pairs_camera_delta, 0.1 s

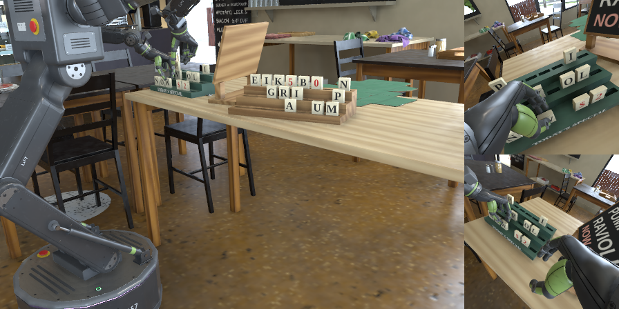R -202 -355 1674, -25 84 47, 53 -29 80, 46, tips 15 16 124, 24 77 125, 7 78 126, -10 40 66, -21 39 60. L -283 -345 1949, 29 95 6, -77 27 -58, 14, tips 15 -30 124, 23 -59 125, 6 -58 125, -10 -43 56, -22 -42 51. Base. Camera 1127, -4 -95 -32

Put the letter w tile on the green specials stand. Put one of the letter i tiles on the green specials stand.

R: position x=+0 y=+0 z=+0 grip=+1 thumb thumb_x=+0 thumb_y=-1 thumb_z=+0 index index_x=+0 index_y=+0 index_z=+0 ring ring_x=+0 ring_y=+0 ring_z=+0 little little_x=+0 little_y=+0 little_z=+0 | L: position x=+0 y=-23 z=-11 rotation rx=-0.1 ry=-1.0 rz=-0.3 grip=+19 thumb thumb_x=+0 thumb_y=+8 thumb_z=+0 index index_x=+0 index_y=-10 index_z=+0 middle middle_x=+0 middle_y=-12 middle_z=+0 ring ring_x=+1 ring_y=+3 ring_z=+5 little little_x=+0 little_y=+2 little_z=+5 | base forward=+0 left=+0 turn_left=+0.0
